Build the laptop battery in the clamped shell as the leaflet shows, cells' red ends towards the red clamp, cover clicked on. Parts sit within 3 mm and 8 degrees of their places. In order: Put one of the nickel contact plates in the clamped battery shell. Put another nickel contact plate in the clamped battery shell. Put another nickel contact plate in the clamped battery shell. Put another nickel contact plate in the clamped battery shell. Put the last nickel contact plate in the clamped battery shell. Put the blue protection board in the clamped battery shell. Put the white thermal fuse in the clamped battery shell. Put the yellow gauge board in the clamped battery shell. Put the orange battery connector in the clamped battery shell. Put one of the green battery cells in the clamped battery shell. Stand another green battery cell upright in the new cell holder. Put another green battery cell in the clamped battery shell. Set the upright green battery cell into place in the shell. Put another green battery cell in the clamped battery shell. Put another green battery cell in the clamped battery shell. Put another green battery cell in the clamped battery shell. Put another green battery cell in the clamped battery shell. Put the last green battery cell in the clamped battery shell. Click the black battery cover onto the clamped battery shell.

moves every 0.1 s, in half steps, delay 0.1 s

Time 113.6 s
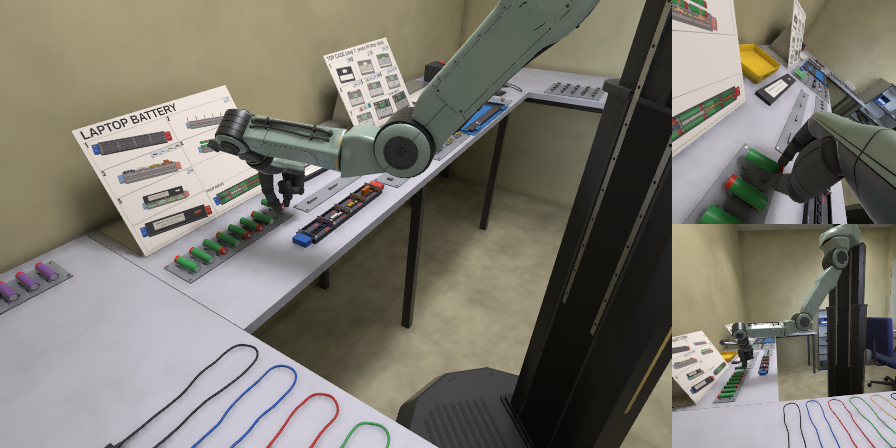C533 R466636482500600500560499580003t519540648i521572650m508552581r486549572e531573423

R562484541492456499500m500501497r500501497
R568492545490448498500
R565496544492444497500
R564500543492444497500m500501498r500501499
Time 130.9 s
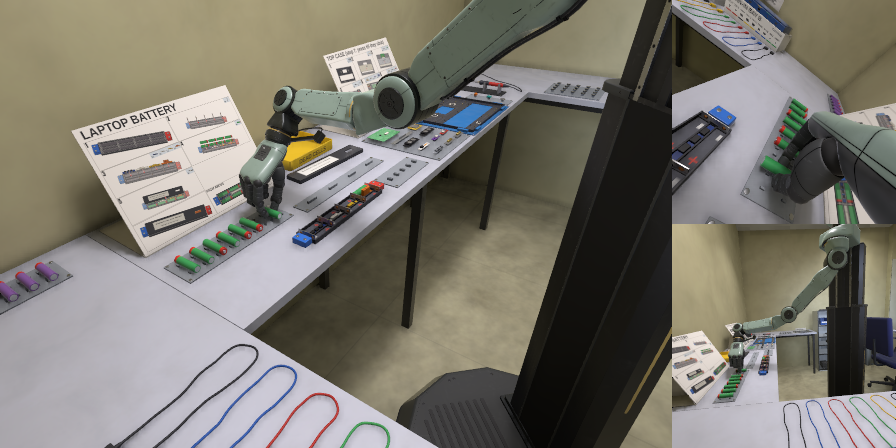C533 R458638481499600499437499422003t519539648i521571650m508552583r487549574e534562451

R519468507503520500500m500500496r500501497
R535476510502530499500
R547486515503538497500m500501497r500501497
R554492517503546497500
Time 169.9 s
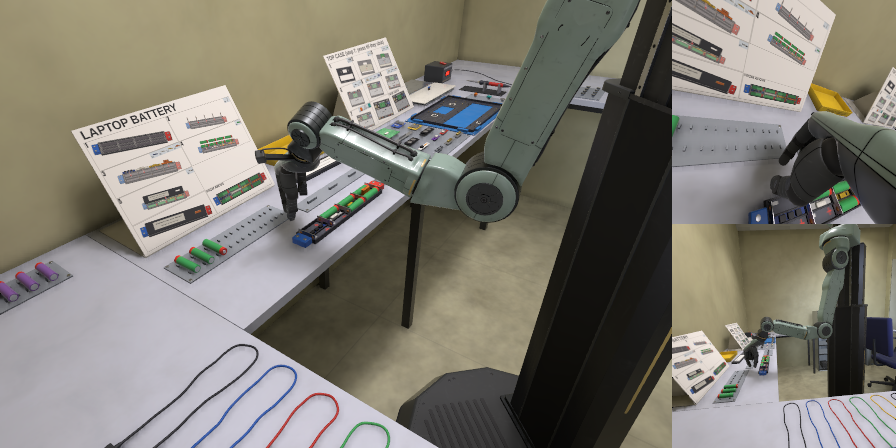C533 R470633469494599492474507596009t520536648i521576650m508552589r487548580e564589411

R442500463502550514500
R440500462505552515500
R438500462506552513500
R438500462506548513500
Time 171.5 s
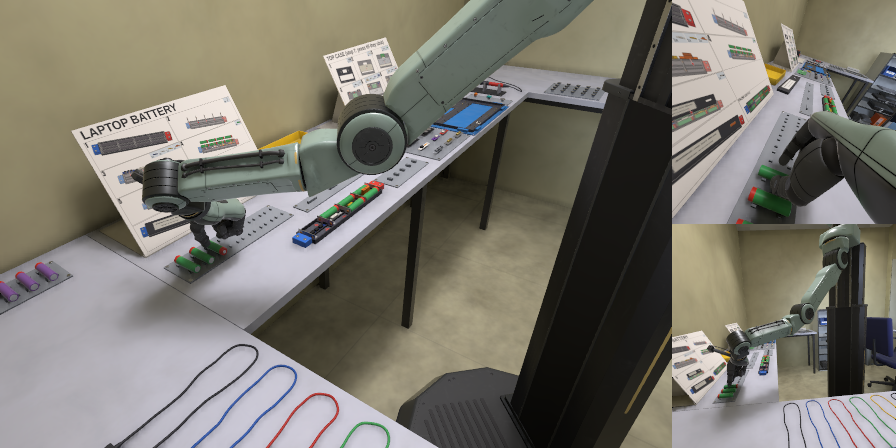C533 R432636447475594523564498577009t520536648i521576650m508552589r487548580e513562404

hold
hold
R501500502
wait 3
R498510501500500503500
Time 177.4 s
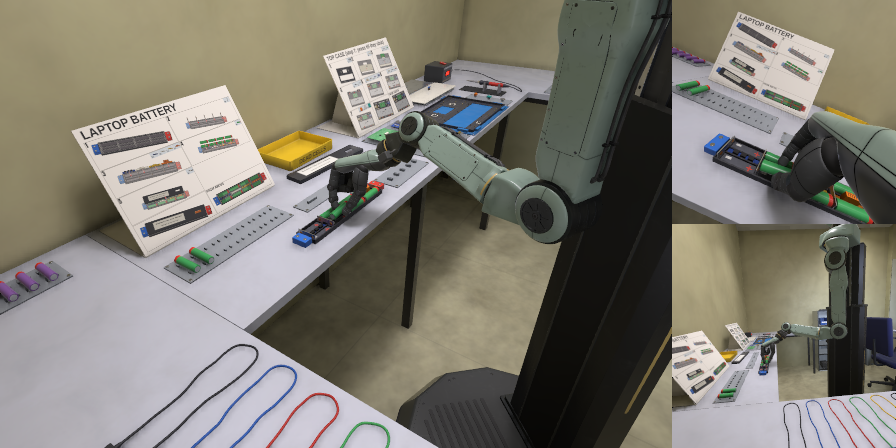C533 R503636478473595486423487563004t520540649i521572650m508554576r486552568e587591397

Rt501507498
hold
hold
R498504501499498498500
R498508501
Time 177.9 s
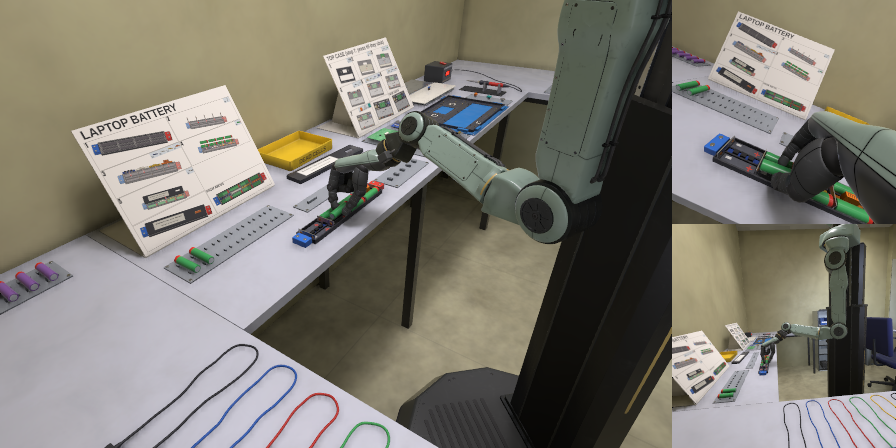C533 R503636478473595485423488562004t520540649i521573650m509554577r487551568e587591397

R500512500
R499512498
R499510498
R500506500
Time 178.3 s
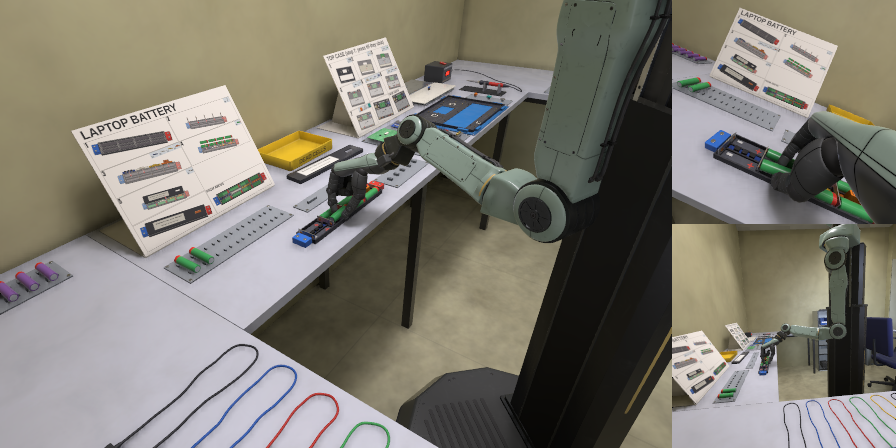C533 R503638478474595485422488562004t520540649i521573650m509554577r487551568e587591398

R500504500
R500504500
hold
hold
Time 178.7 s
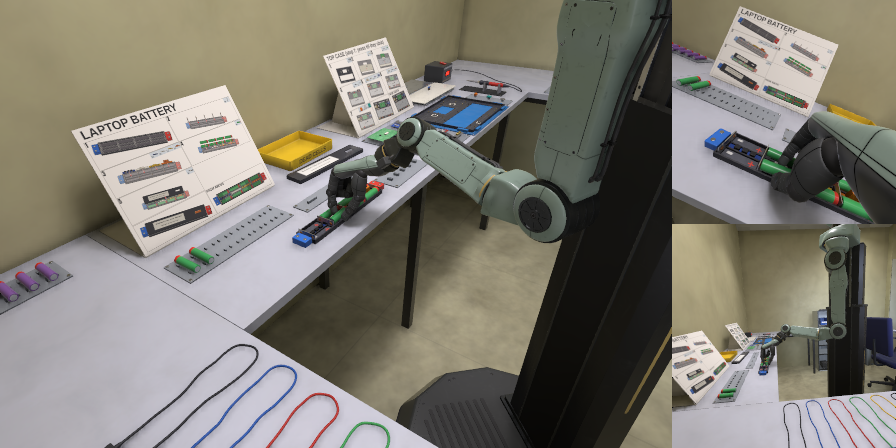C533 R502639478474595485422488562004t520540649i521573650m509554577r487551568e587591398

hold
R502500499t500503499i500497499
Rt501500500i500499500
R502500499t500499500i500501500
R502498499
R499486498t500499500i500502500
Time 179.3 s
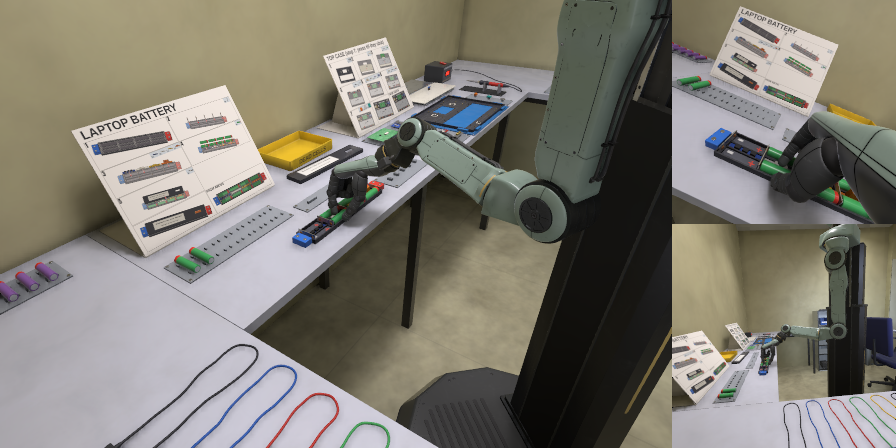C533 R503639478474595485422488562005t520540649i521573650m509554577r487551568e587591397

R495472497500498500500t500497500i500503500m500500502r500499504
R475470490502488499500t499497500i499502500m500499508r500498507
R449478478502476496500m500499505r500498508
R420486466503462495500m500497506r500499506
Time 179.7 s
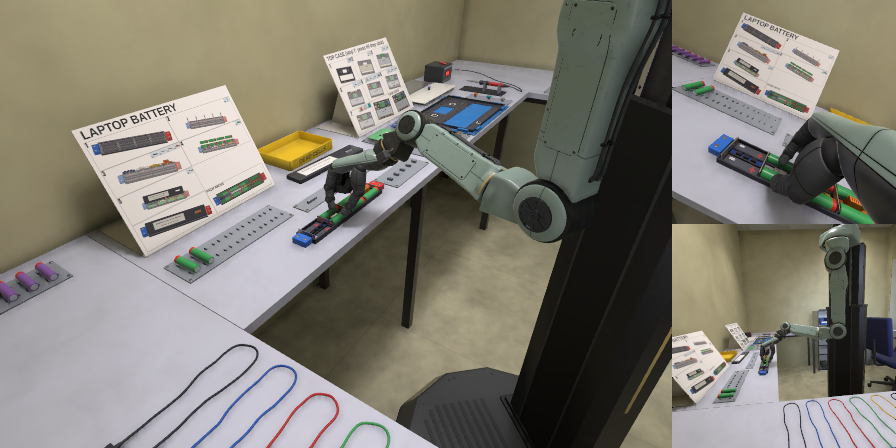C533 R500635477475595484420488559009t520537649i521576650m509553580r487550572e587591399

R398494456508450493500m499498505r500500504
R389496451509440492500r500500502
R387498449509434492500
R387498449512430495500m500501502r500500501
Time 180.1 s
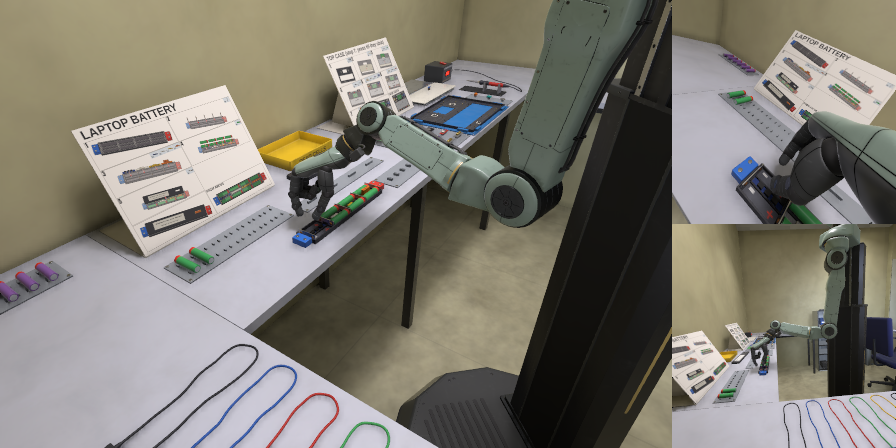C533 R480633467487598482404492525008t520536649i521576650m508551587r487549579e576591411

R390498450511428498500
R396498450511432498500
R399498450511434501500m500501501
R407498454511442504500
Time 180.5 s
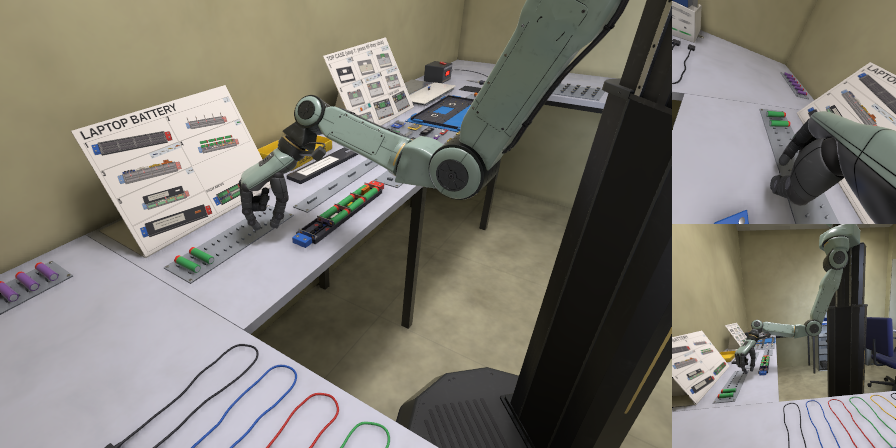C533 R457633456499599488404496472008t520536649i521576650m508552589r487549580e554584425

R415498460508452503500
R422498462508456503500
R429500467507462505500
R437504470504470505500
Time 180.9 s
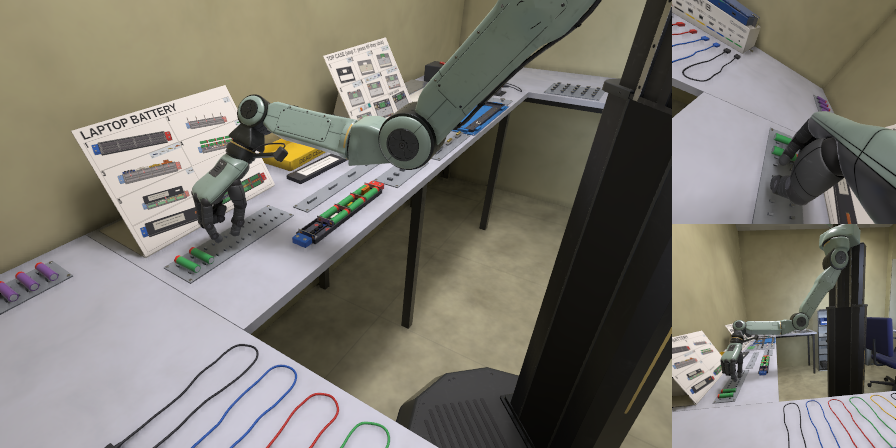C533 R437633446501600496423498436009t520536649i521576650m508552589r487549580e532571431

R451506477503480503500
R468508485503488503500
R483508493503492503500
R494508500
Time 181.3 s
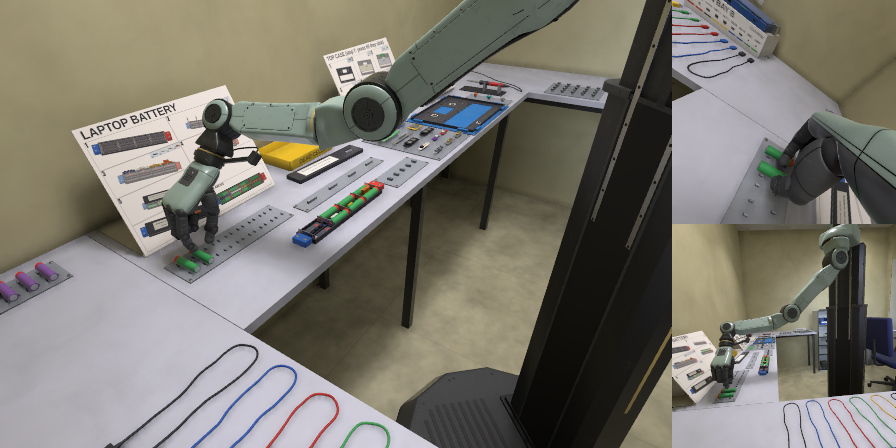C533 R427634441500600498435499424009t520536649i521576650m508552590r487549580e518560433

hold
hold
R500500500
hold
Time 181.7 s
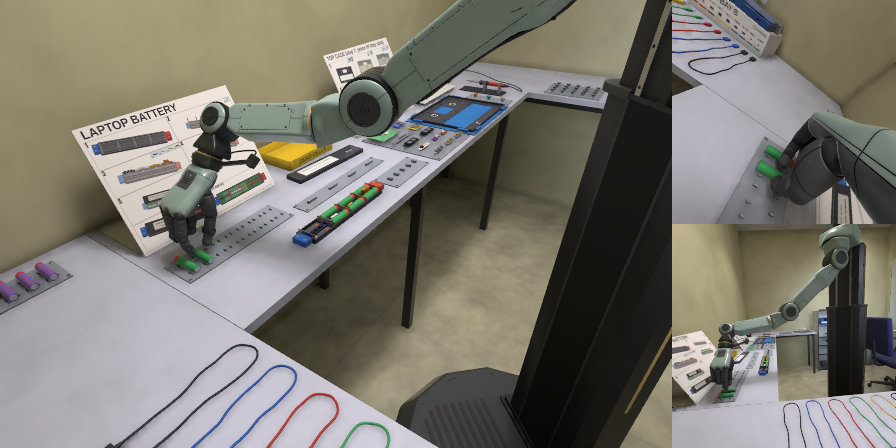C533 R425636441499600499437499422009t520536649i521576650m508552590r487549580e517559433

hold
R500510500500502500500
R500520500
R499520498
R497516500
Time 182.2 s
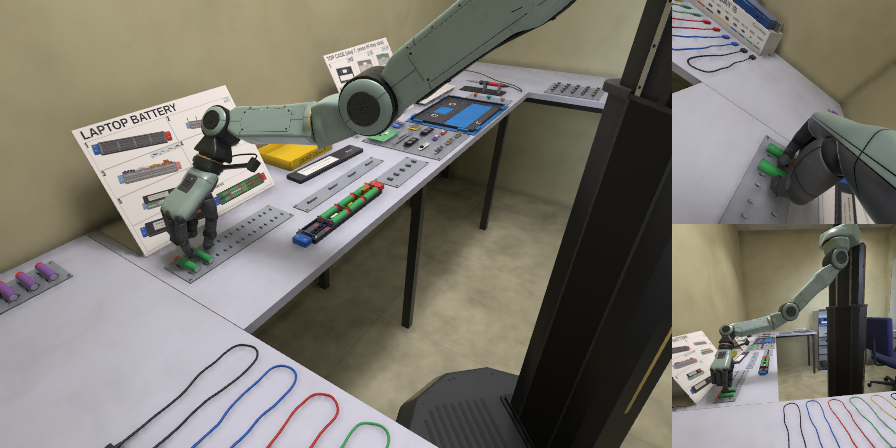C533 R425638440499600499436499423009t520536649i521576650m508552590r487549580e516558433

R500512500
R500508500
Ri500501500
R500502500
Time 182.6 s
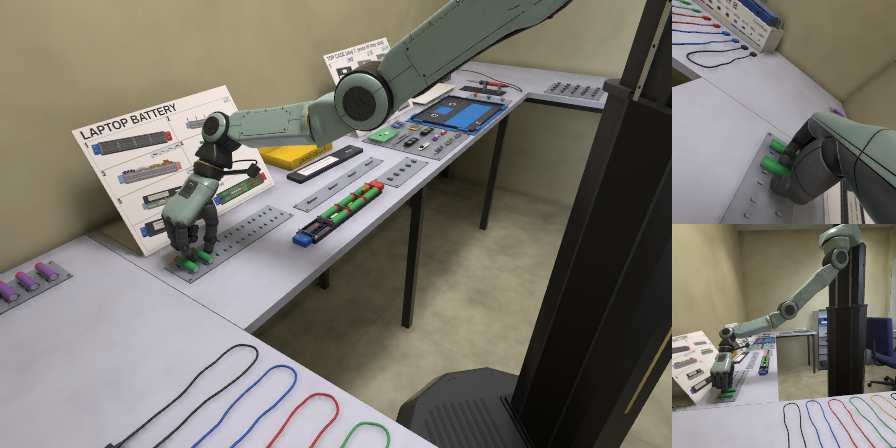C533 R425641440499600499436499423009t520536649i521575650m508552590r487549580e515556434

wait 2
Rt500503500i500498500
Rt500505500i500497500
Ri500496500
Rt499505500i500496500
Rt500504499i500497499
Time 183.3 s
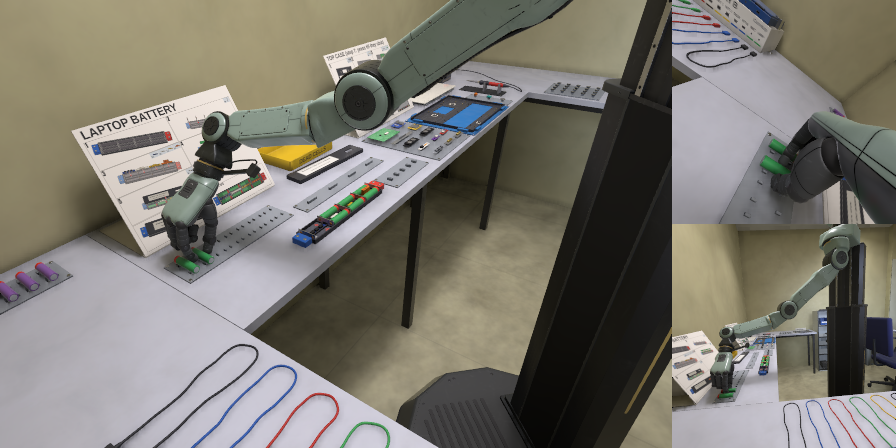C533 R425641441499600499436499423005t520539649i521573650m508552590r487549580e515556434

Rt500509497i501493497m500500497r500500497
Rt501514495i502488495m500499496r500500496
Ri502488496m500500496
R500494500m500500496r500500497
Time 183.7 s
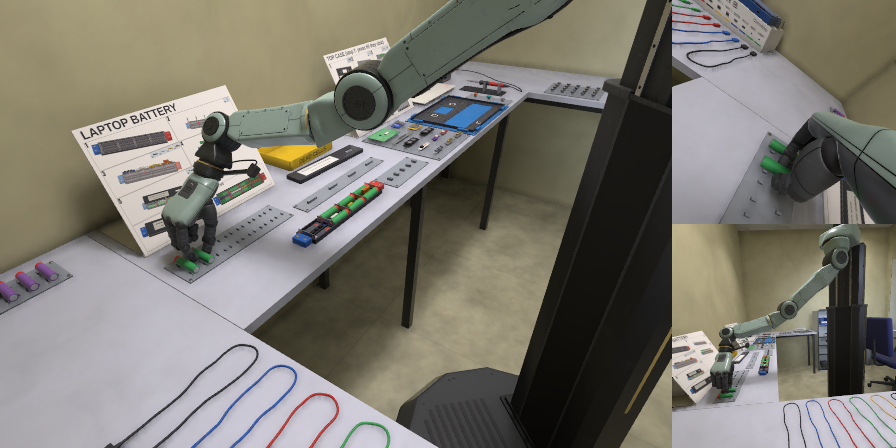C533 R425641441499600500436499423003t520540648i521572649m508552586r487549577e515556434

R500478500m500500496r500500497
R504468502500504500500m500500496r500500497
R515468505500512500500m500500496r500501497
R525472510500518500500m500500496r500501497
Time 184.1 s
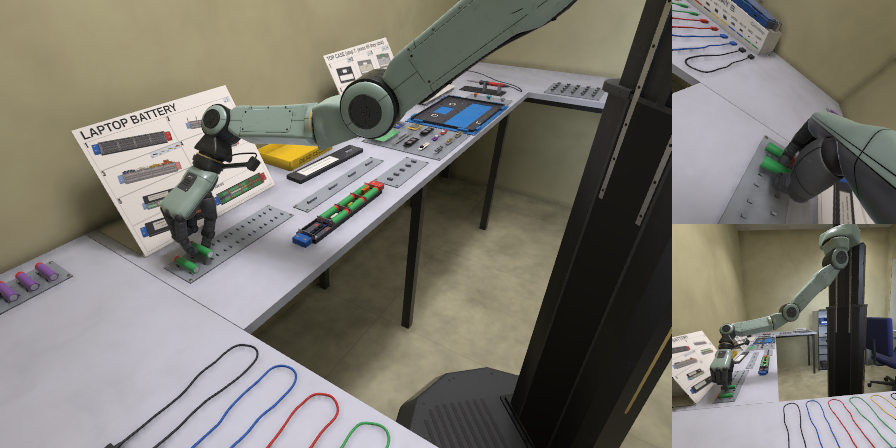C533 R425637441499600500435499424003t520541648i521572649m508552582r487549573e517559433

R534482515502524499500
R543490519503530497500m500501497r500501497
R547492520503532497500
R554494522503538497500
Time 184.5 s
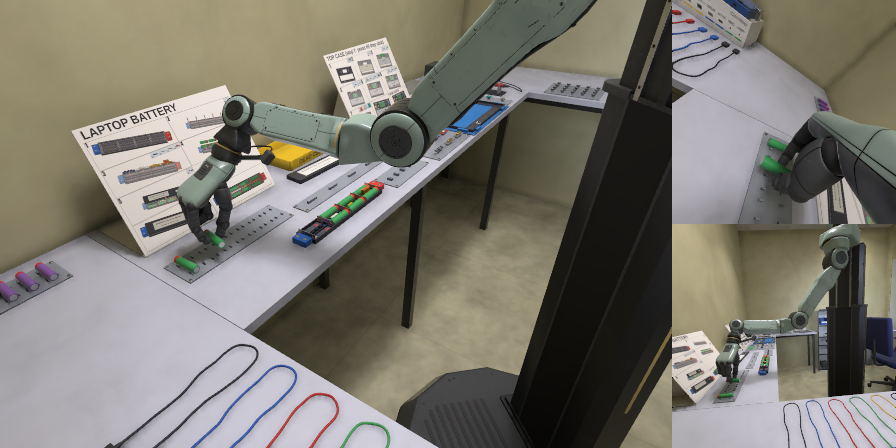C533 R434632445500600501421501439003t520541648i521572649m508553577r487550569e530571429

R563498527503548497500m500501499r500501498
R569500530505556496500
R574500534506562495500
R577500537506566495500
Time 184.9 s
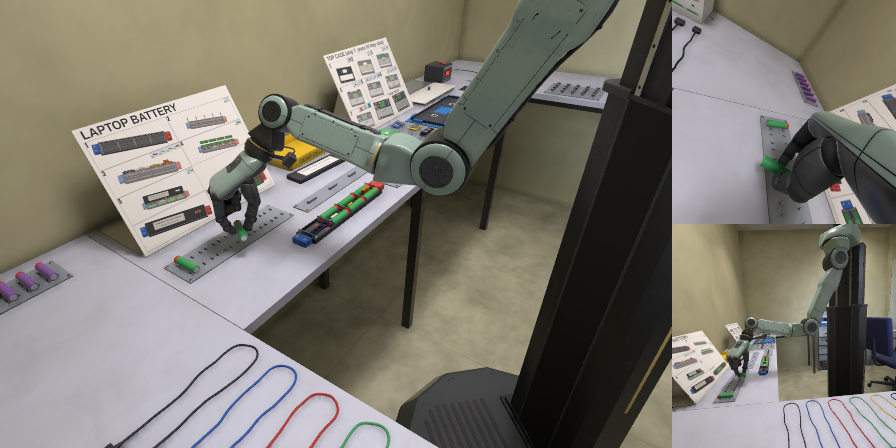C533 R446631450502600503405503468004t520541648i521572649m508554576r486551567e547582422

R580502537505568493500
R581502538503570492500
R584502541503570492500
R584502541503564492500
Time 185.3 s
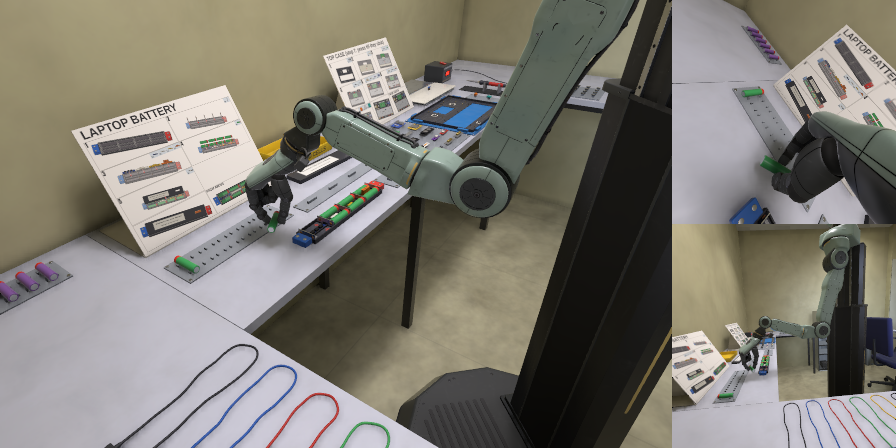C533 R467631460509600502404508527004t520541648i521572649m508554576r486552567e563588414

R578506538502554493500
R564512532502542493500
R541516520500526494500
R520518511502514496500
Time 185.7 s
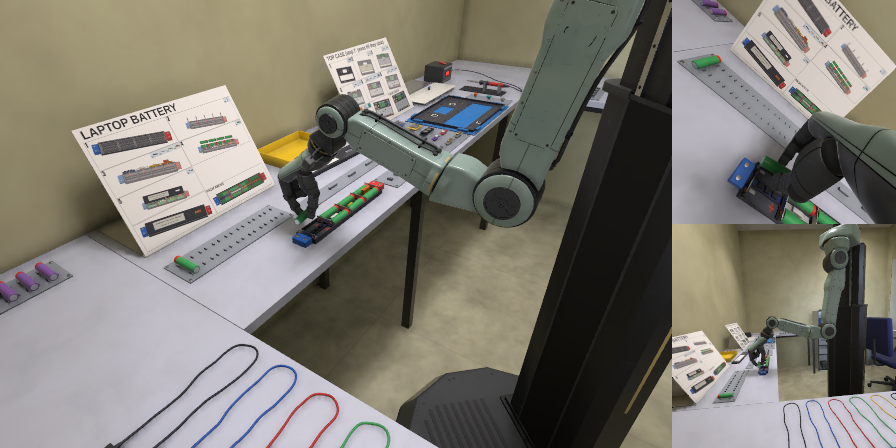C533 R483633468513599499421511561004t519541648i521572649m508554576r486552567e572590409

R508514506
R501510502
R500504500
hold
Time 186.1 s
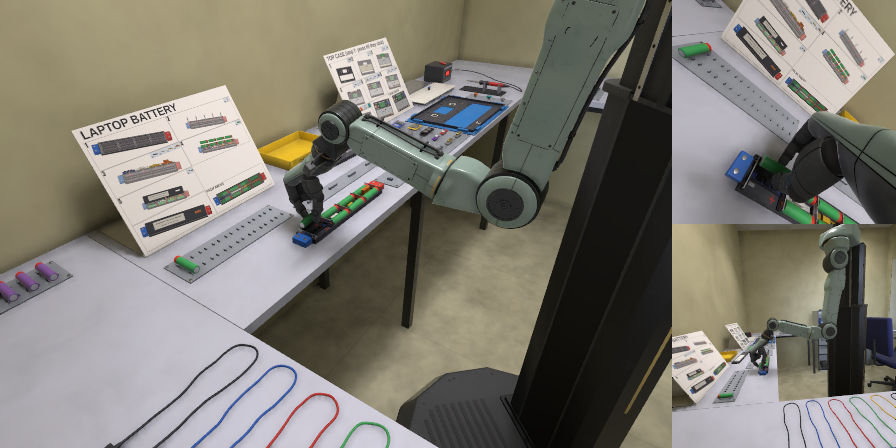C533 R484635469514599499424512564004t520541648i521572649m508554576r486552567e574591408

Rt503513496
hold
hold
R502506499497504500500
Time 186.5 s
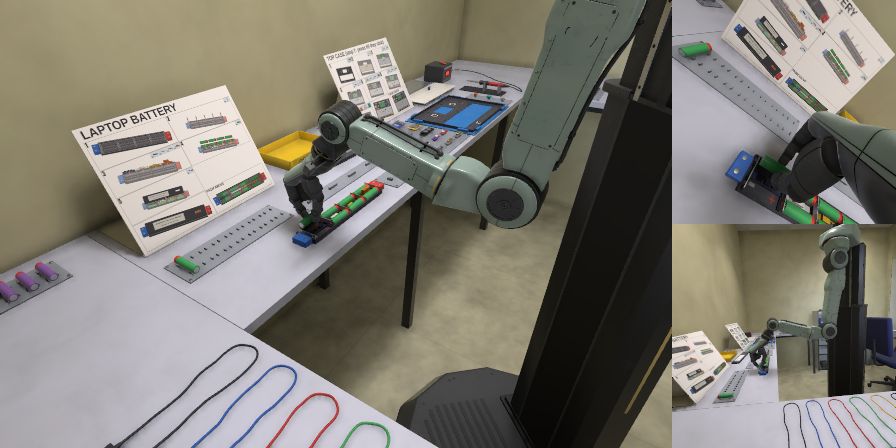C533 R484636469514599499424512564004t521541648i521572649m508554576r486552567e574591408

R503510500497506500500
R503512500
R502512499
R500510500
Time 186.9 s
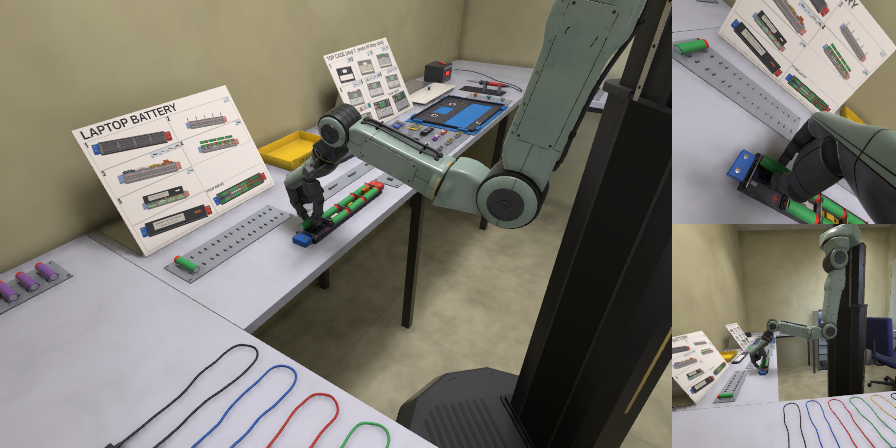C533 R485638469514599497426513566004t521541648i521572649m508554576r486552567e574591408

R500508500
R499504498
R499502498
Rt501512496
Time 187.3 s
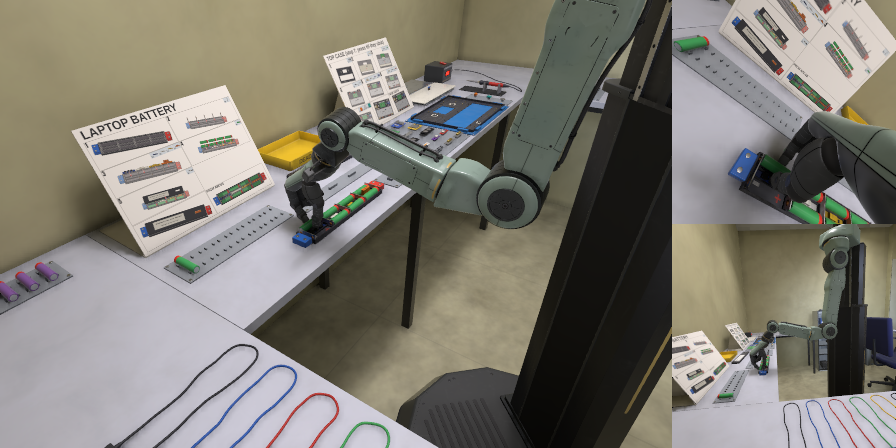C533 R485639469515599497426513566004t521541648i521572649m508554576r486552567e574591408

hold
hold
hold
Rt500507498i501493498
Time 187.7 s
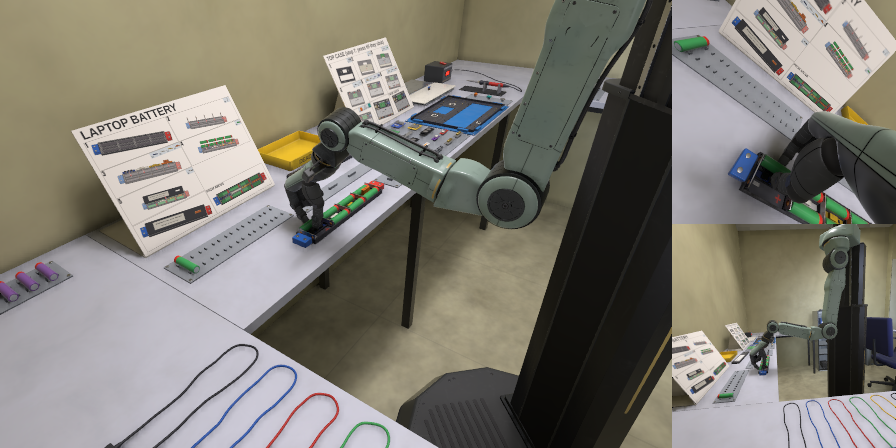C533 R485639469514599497426513566004t521541648i521572649m508554576r486552567e574591408

Rt500501500i500499500
R502494499t500499500i500501500
R502482499
R490474495500494500500i500501500
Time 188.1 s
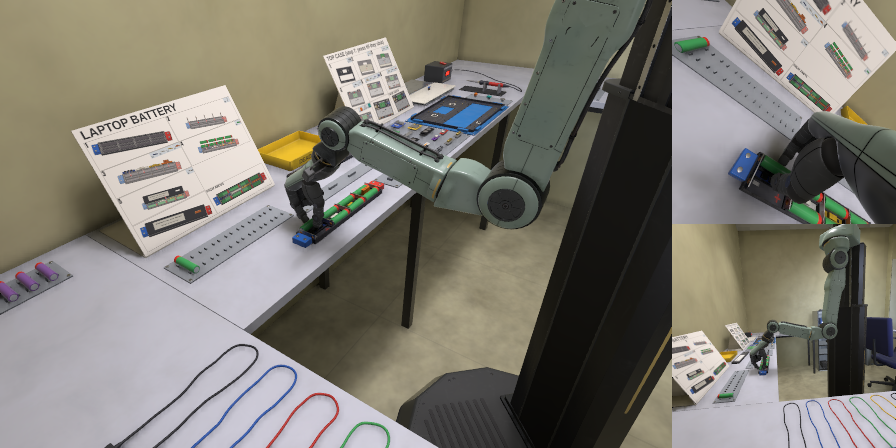C533 R485638468514599497425513566006t520539648i521574650m508554576r486552567e574591408

R471474485501484502500t500498500m500500502r500499502
R447478472503470503500m500498505r500498506
R421488457503450503500i500501500m500498509r500499508
R409496450501436504500t500498500i500501500m500500506r500499507
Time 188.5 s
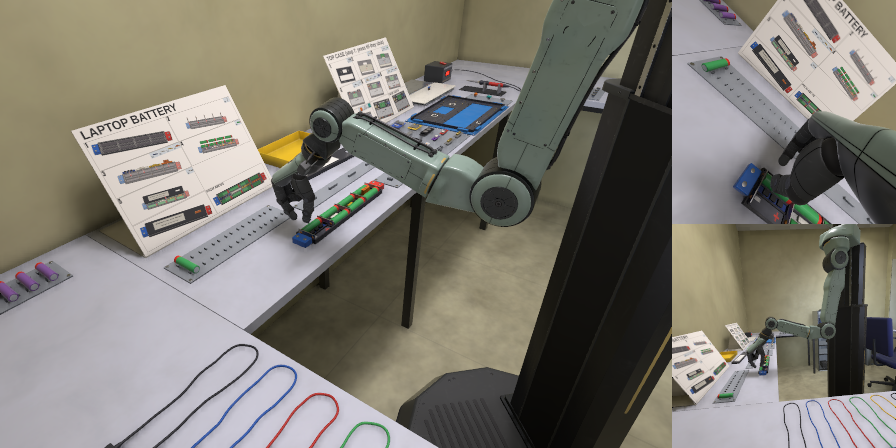C533 R476633464513599502415511551007t520537648i521575650m508553580r487550571e571590409

R410498448500432506500m500500503r500499506
R414498453501430507500t499499500i499501500m500500503r500499504
R415498454499428508500m500500503r500499503
R418500454498428507500
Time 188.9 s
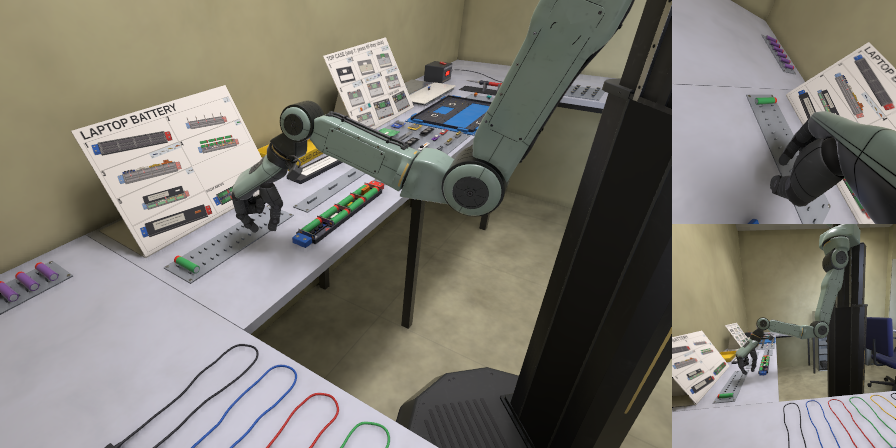C533 R456633453507599509400507500009t520536648i521576650m508552586r487549579e560587414

R417500456498430507500m499500503
R418500457497434508500
R426500461495442507500m500500502
R435500464495448504500
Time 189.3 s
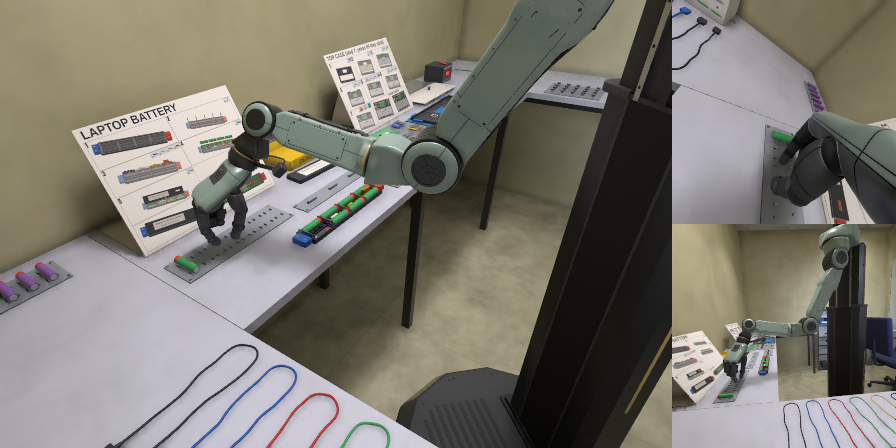C533 R440633444499600510411504455009t519536648i521576650m508552589r487548580e543580421

R439500466495456504500
R443500470497464505500
R449502475498470504500
R463506482498480501500
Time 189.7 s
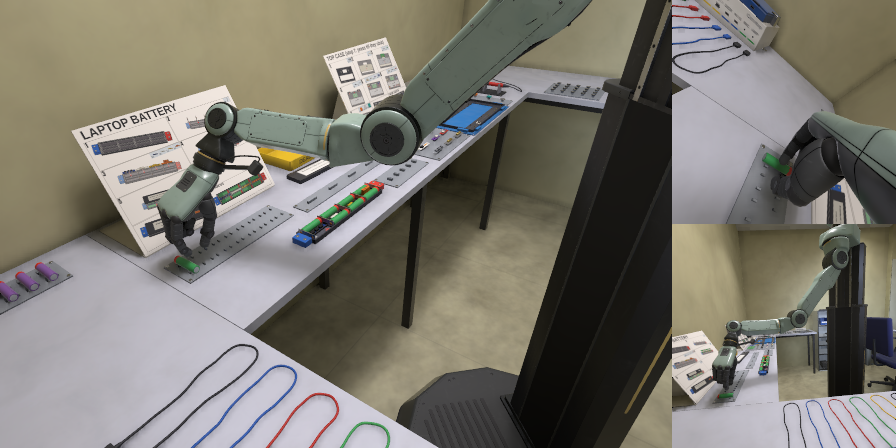C533 R424633435493600506434500425010t519536648i521576650m508552589r487548580e525569426

R478510487498490501500
R492510494498496501500
R499506498
hold
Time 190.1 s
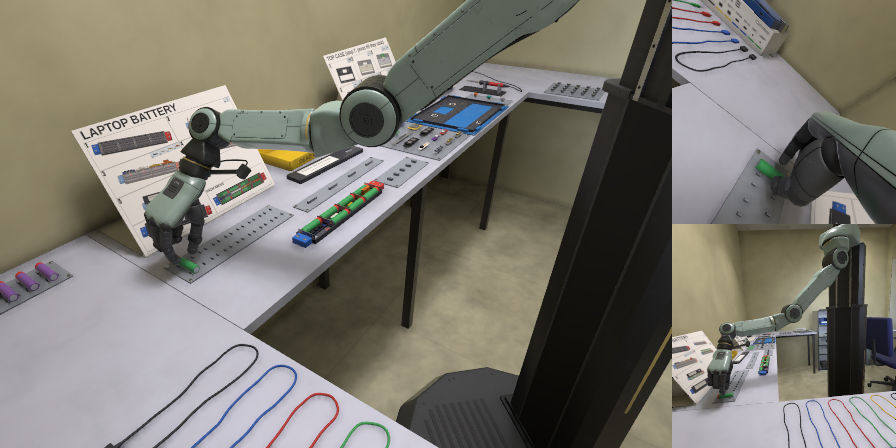C533 R420635433493600504440499420010t519536648i521576650m508552589r487548580e517561427

hold
hold
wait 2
R500510500500504500500
R500520500500508500500
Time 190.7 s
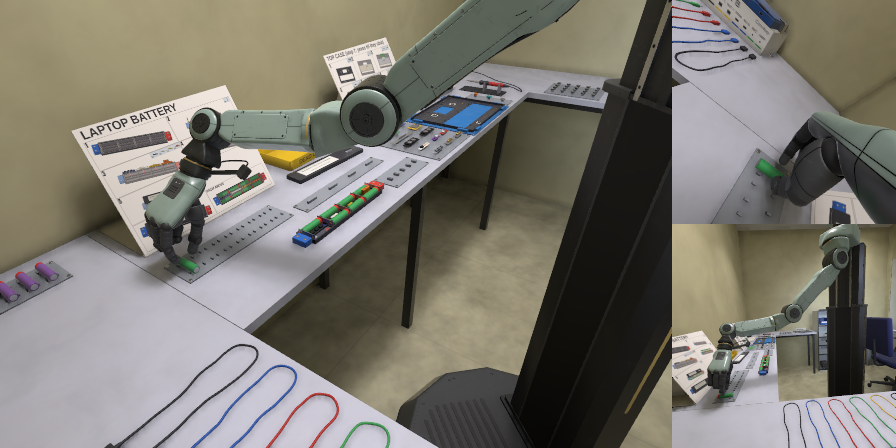C533 R420636433493600504439499421010t519536648i521576650m508552589r487548580e517561428

R499522498
R499518498
R500512500
R500506500
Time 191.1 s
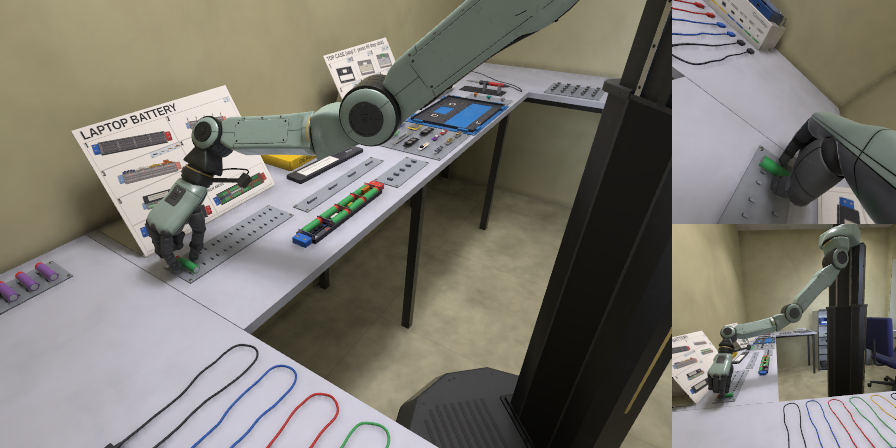C533 R419639433493600504437499423010t519536648i521576650m508552589r487548580e516560427

R500502500
R500502500t500502500i500498500
Rt501506499i501494499m500500497r500501498
Rt501510498i501491498m500499496r500500496
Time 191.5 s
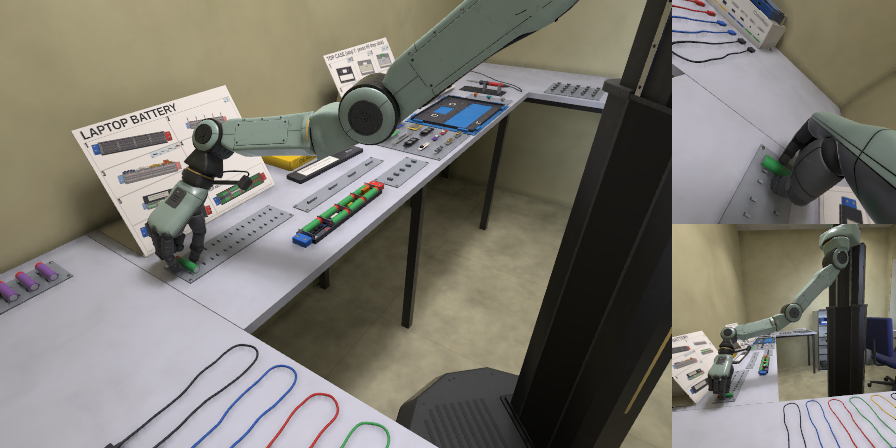C533 R419641433493600505437499423008t519537648i521576650m508552589r487548579e516560428

Rt501509498i501491498
Rt501511497i502489497m500500496r500500497
R500498500t501511497m500500496r500500497
R500486500t501512497i502489497m500500496r500500497
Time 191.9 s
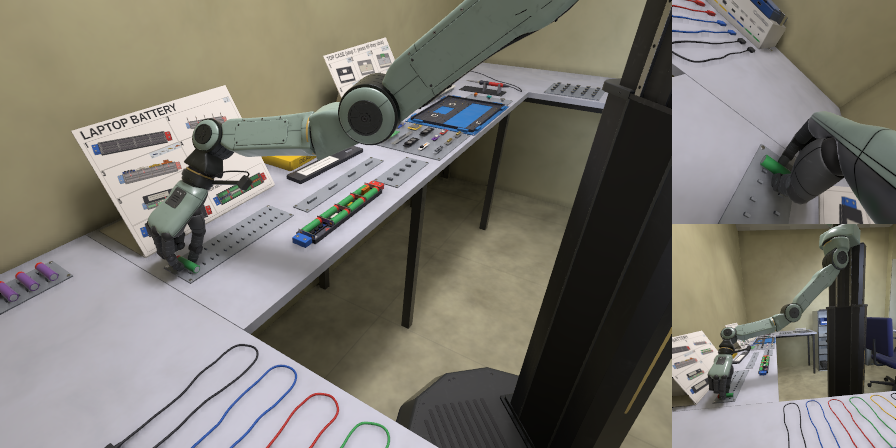C533 R419641433493600505437499423003t520540648i521572649m508552584r487549575e516560428

R501470502500502500500t501513497m500500496r500501497
R514466507500510503500m500500496r500501497
R528468510500516503500
R540476513498522501500i501488496m500501497r500501497
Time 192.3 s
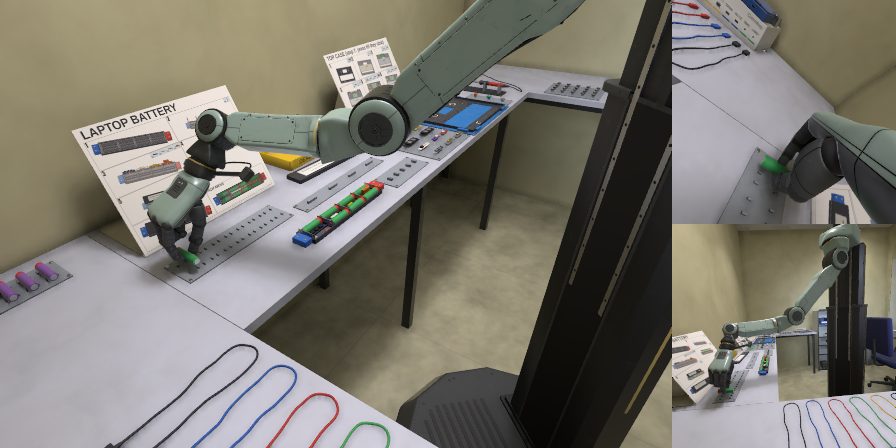C533 R421635434492600505433498426003t519541648i522572650m508552579r487549571e521565426

R550486521498528501500
R557494522498530501500
R563494524501534502500i502488496m500501499r500502498
R570498526500542503500
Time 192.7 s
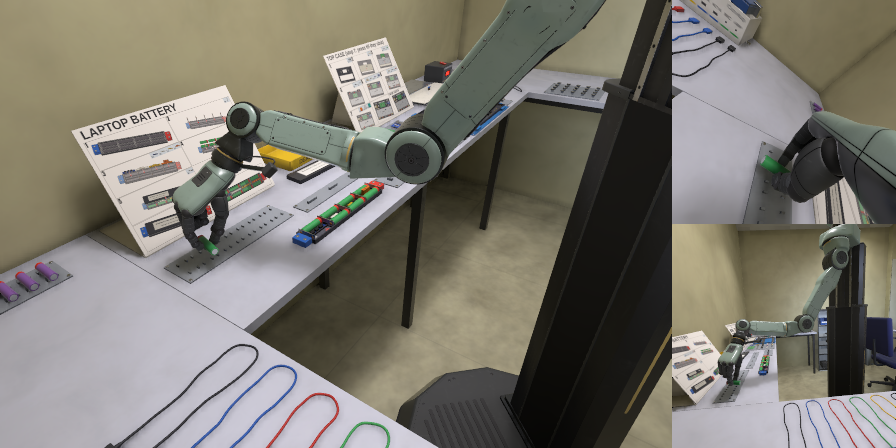C533 R433631439491599506419496442003t519540648i521572650m508553577r487550568e536576423

R575500528500548503500
R581502533501554504500
R588502535501562504500
R597502538503568503500
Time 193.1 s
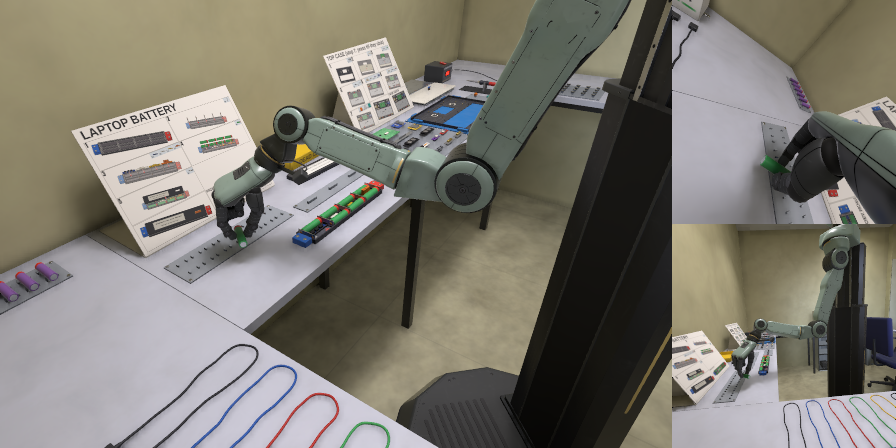C533 R450631446491599509403493478004t519540648i521572650m508554576r487552567e557587415

R601500540505572503500
R603500540505570503500
R603502543505568503500
R599504541507560502500
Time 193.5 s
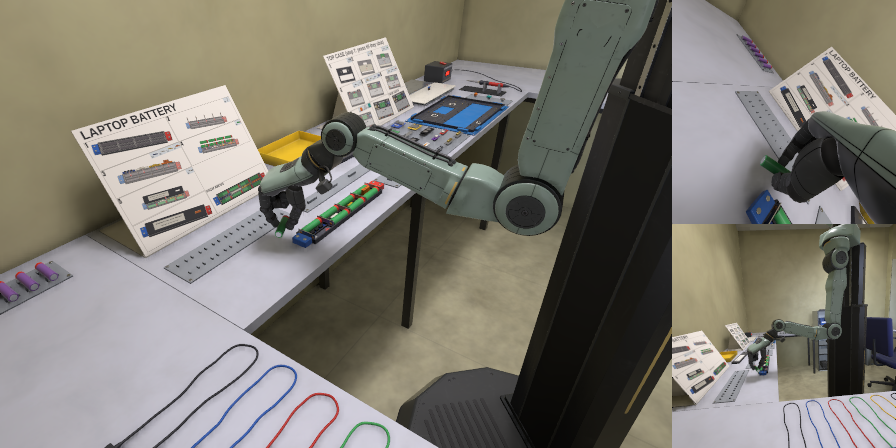C533 R473631455495599515405490530004t519540648i521572650m508554576r487552567e579591404

R587506536506548500500
R566512527504534499500
R541518517503522497500
R521520509502512499500
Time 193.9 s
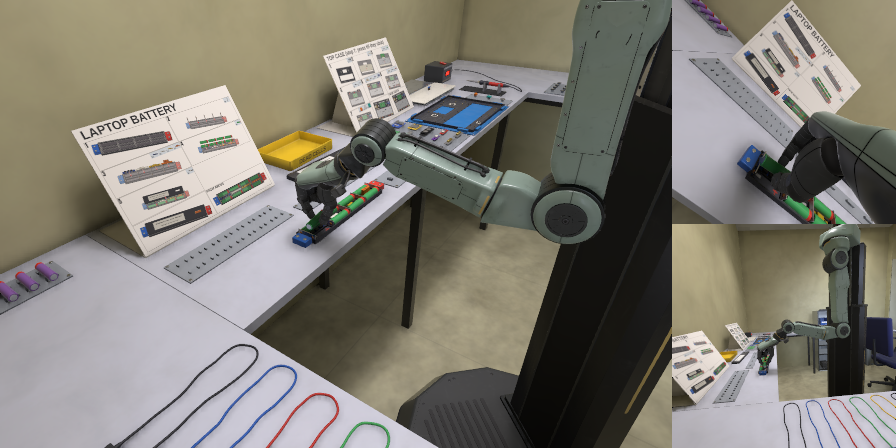C533 R490633462499598518420488559004t519540648i521572650m508554576r487552567e592591397

R507514505
R503508500
R500502500502500499500
R500500500
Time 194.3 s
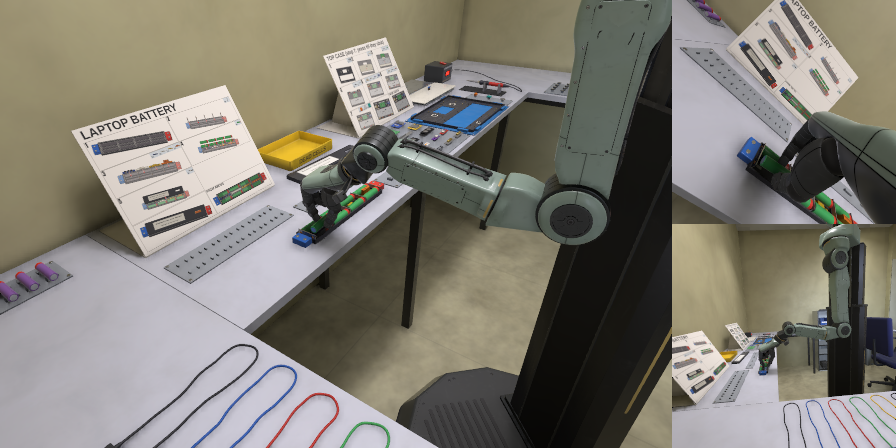C533 R492636463500598519422488562004t519540648i521572650m508554576r487552567e594591397

hold
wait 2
R500506500498504501500
R501510502498508501500
R501512502498504501500
